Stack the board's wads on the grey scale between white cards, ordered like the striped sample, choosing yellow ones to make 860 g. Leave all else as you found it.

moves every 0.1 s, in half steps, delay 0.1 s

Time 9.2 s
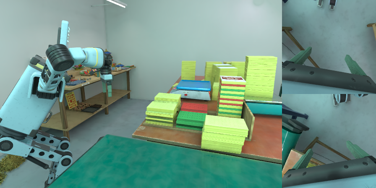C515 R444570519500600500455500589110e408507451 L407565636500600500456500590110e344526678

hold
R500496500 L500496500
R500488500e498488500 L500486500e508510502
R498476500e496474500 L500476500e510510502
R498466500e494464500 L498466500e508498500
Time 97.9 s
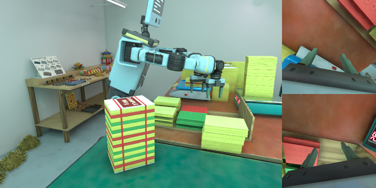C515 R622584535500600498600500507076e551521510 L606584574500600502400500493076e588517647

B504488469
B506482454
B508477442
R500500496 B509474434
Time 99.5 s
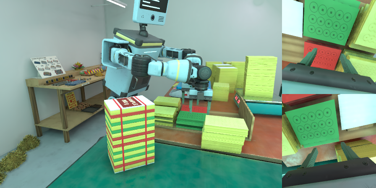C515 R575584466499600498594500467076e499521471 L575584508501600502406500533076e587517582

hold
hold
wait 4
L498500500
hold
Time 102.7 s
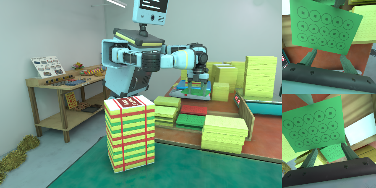C515 R583568508498600497579500439076e512516479 L592568542502600502421500561075e610507612

R528450597502512498500 L534450581498512502500
R526454589502510500500 L530456575500510502500e514472580
R517472556 L517472544
hold
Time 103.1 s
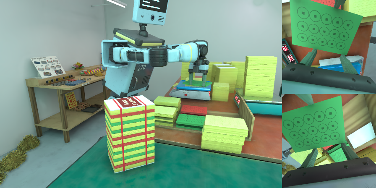C515 R588559524498600497574500433076e522511489 L600559558502600502425500566075e615502632

R502500506 L496498496500502500500
R502498504
hold
hold
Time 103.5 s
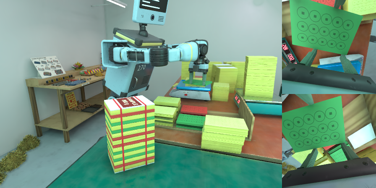C515 R589558526498600498574500433076e523511490 L600558560502600502426500567075e615501634

B499501505
B497504517
B495508533
B493512548
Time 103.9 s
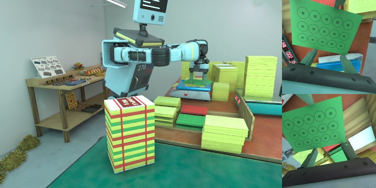C515 R591558531498600498576500436076e526510492 L602558565502600503423500564075e615501637

B491514559
B490515565
B489516568
B489515565
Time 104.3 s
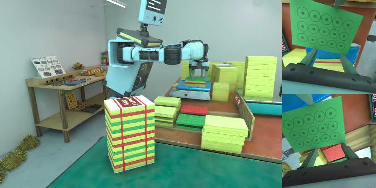C515 R603558560498600497587500451076e544510507 L607558595501600503413500549075e607501666

B491513558
B493511547
B495508533
B497504517
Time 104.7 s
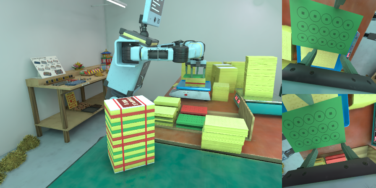C515 R608558587499600497594500466076e560510527 L606558622501600503406500534075e593501694

hold
hold
hold
hold
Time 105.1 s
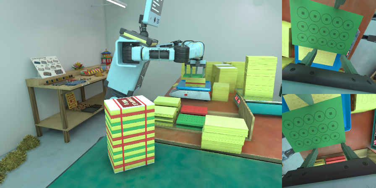C515 R608558589499600497595500467076e562510530 L606558624501600503405500532075e590501698

hold
hold
hold
hold
hold
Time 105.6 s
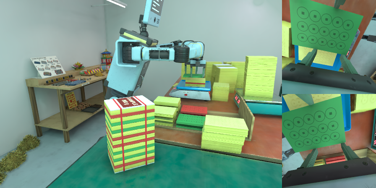C515 R608558589499600497595500467076e562510530 L606558624501600503405500532075e591501698

R515500536 L515498526
R533502569 L531502557
R540508585 L540510575
R538516585502502498500 L539516573
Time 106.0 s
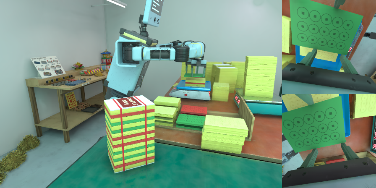C515 R613559597499600497595501467076e564510538 L610558633501600503405500533075e589501703

R529526567 L529526555498502500500
R519534546 L519532534
R509532526 L510532516
R504526512 L504526504
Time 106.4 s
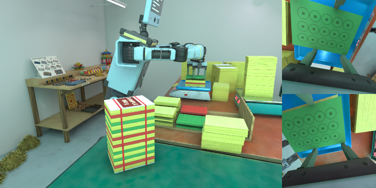C515 R618565609499600497594500466076e566512555 L616564644501600503406500533075e585505713

R498514500 L502514504
R494504490 L504502510
R494500482 L506500518
R494496480500500500500 L504496516
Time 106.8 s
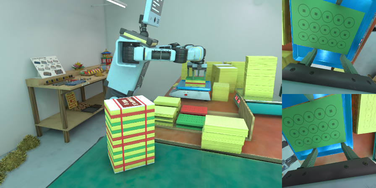C515 R618568608499600498594500467076e566514554 L617567646501600502406500533076e585507714

R494476476500496500500 L496476498500498500500
R493456466500494500500 L485456474500494500500e506476486
R483462442500492500500 L471460441500492500500e517476464
R476478417500490502500 L462478417500490500500e525482441
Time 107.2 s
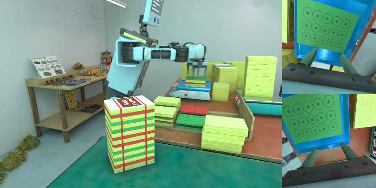C515 R616562602500600498595500470076e565512547 L615561643501600502405500530076e585504714

R472494403500490502500 L458494405502490500500
R470502403500492500500 L456502405500490502500
R470510407500492502500 L456510407500492502500
R472510409500492502500 L458510409500492500500
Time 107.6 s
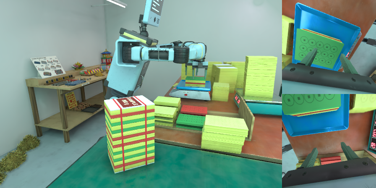C515 R610560583500600498597499476076e561511526 L607560625500600502403500524076e590502699

R470514407500492502500 L460512407500492500500
R470516407500492500500 L460516407498492500500e510502414
R472518409500492500500 L458520409498492500500
R472520409500492502500 L458522409500492500500
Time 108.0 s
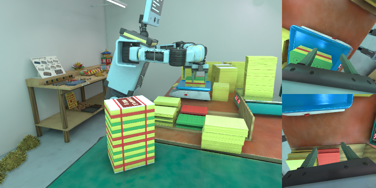C515 R603564561500600498598500483076e552513508 L597563602500600502402500517076e593503680

R472524411500492502500 L460524409500492500500
R472528411500492500500 L460526409500492500500
R472530411500492500500 L460530409498492500500
R474532415500492500500 L460534415498492500500
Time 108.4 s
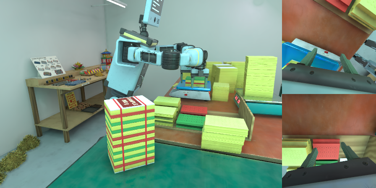C515 R597569541500600499599500489076e540516493 L588569582500600503401499511076e592506660

R478542426498490500500 L464542423500492498500
R483546438498490502500 L469544435500490498500
R491530464500494502500 L481530464
R498508488 L494510490
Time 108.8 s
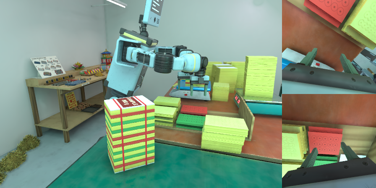C515 R592577527500600498600500495076e529519485 L581577568500600503400500505076e587512642

R500500502 L502498502498500500500
L502498502
hold
hold
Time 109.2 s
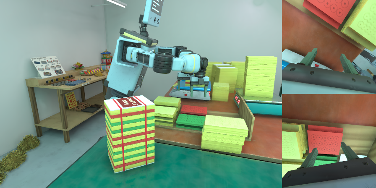C515 R592578525500600498600500496076e528519484 L580578567500600502400500504076e586513641

L500500498
R500498498
hold
R500500498
hold
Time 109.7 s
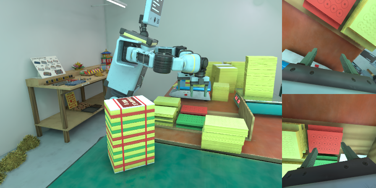C515 R592578525500600498600500496076e528519484 L580578566500600502400500504076e586513641

hold
B499498497
B496493490
B491486480
B486479471
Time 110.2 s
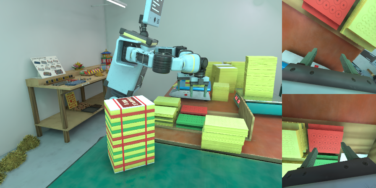C515 R590578523499600498600501495076e525519483 L579578564500600502400500505076e585513639

B482474463
B480471457
B478469453
L500500500 B478468453
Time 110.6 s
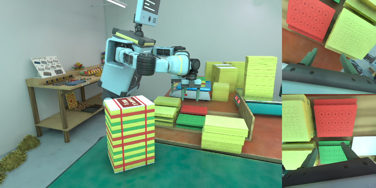C515 R569578503499600498599500484076e501519470 L562578545500600502401500516076e577513619

B479469455
B482473461
B485478467
B488484475
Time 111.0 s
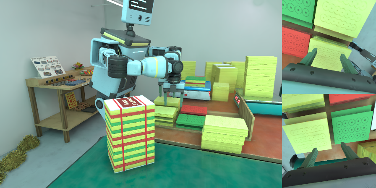C515 R543578483499600498596500472076e468519459 L542578526501600502404500528076e564513596

B493490485
hold
hold
hold
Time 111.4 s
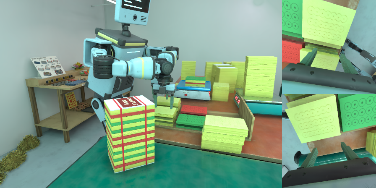C515 R528578475499600498594500466076e456519456 L530578518501600502406500534076e559513587

hold
hold
hold
hold
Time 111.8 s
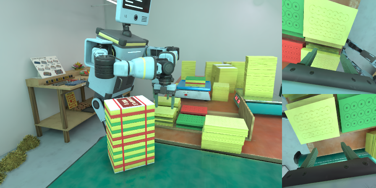C515 R529578475499600498594500466076e456519456 L531578518501600502406500534076e559513588

hold
hold
hold
hold
hold
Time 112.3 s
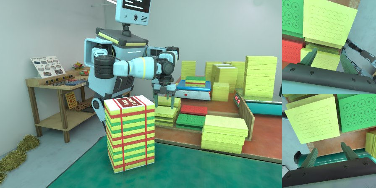C515 R529578475499600498594500466076e456519456 L531578518501600502406500534076e559513588

hold
hold
R500500502 L500500502
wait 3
R496534502 L496536496
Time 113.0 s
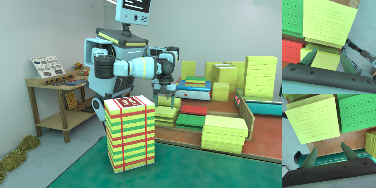C515 R529578476499600498594500466076e456519456 L531578518501600502406500534076e559513588

R492568502 L492568492
R494570500 L492570494
R498548502 L498548496
R502526512 L496526490
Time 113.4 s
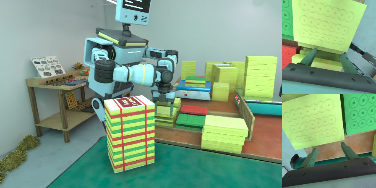C515 R528589476499600498594501466076e456524457 L530589517501600502406500534076e557519586

R506508518 L492508484
R508500516 L492500482
R508496516 L494496484498502500500
R508482520502504498500 L500482490498506500500
